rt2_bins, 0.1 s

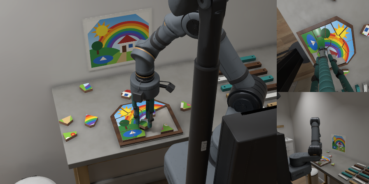R 397 176 831, 0 1 -100, 93 37 1, 38. Base. Camera -728 488 1947, 74 -19 -64, -27 -96 -2

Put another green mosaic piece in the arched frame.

0 129 128 127 128 128 129 255 128 128 128
